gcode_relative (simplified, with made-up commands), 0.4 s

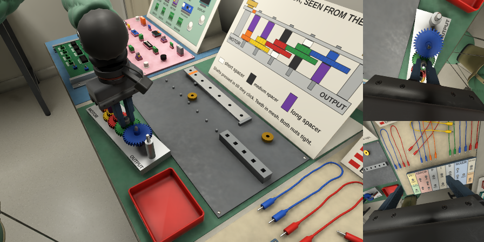R 659 -479 283, 0 0 -100, 0 -100 0, 110. L 516 19 70, 0 0 -100, -99 -17 0, 14. Camera 421 -437 485, 34 63 -70, 86 -51 -4

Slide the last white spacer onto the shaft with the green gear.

T2 G91 G1 X0.4 Y0.0 Z0.7 A0.1 B0.2 C0.0 S28.3
